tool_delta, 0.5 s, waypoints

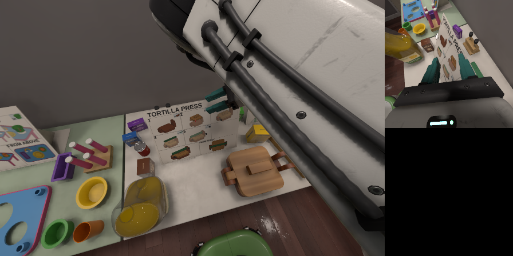R 65 372 311, -82 57 -1, -1 0 100, 46. Base. Camera 680, 0 87 49, 100 0 0

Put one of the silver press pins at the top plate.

R500500500 B567532501
